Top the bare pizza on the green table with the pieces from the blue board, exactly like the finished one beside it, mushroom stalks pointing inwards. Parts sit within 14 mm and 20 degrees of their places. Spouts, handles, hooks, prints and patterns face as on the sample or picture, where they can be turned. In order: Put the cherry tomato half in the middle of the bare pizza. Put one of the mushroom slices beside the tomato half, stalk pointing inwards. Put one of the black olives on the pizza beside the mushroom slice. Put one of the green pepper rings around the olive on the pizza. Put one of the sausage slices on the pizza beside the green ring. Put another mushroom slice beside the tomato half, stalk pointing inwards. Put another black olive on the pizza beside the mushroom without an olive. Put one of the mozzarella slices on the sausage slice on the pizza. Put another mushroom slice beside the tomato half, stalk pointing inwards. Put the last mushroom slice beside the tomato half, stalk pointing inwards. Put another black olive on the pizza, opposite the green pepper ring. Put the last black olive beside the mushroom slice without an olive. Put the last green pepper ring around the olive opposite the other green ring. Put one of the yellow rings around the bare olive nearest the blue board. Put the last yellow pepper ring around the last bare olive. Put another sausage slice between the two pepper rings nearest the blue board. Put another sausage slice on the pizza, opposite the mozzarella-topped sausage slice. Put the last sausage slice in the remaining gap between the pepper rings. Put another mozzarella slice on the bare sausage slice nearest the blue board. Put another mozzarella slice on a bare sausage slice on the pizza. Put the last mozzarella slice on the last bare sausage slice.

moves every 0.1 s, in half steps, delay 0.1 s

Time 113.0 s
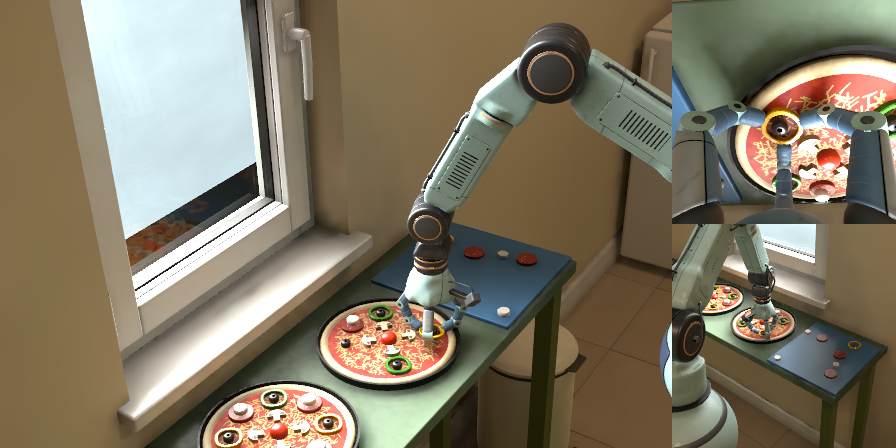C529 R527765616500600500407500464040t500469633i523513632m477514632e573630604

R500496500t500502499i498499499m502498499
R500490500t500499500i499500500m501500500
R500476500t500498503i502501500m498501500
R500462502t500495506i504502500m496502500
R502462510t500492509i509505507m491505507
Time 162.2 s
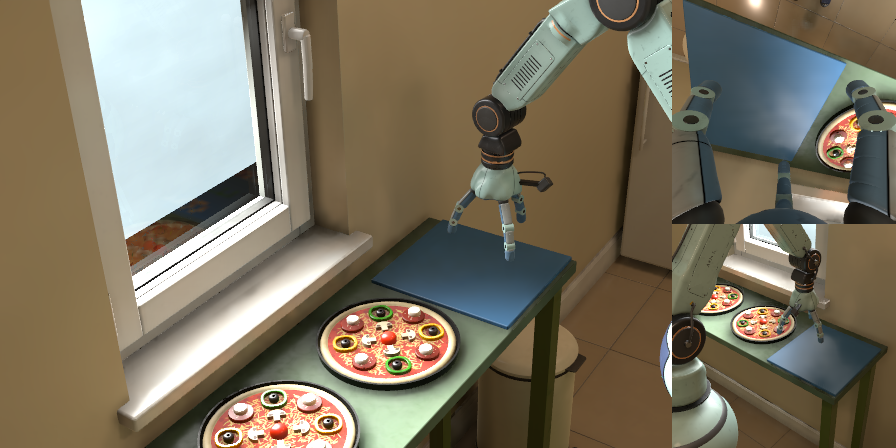C529 R560734654500600500427500432142t500418646i571541646m429541646e603607615

done
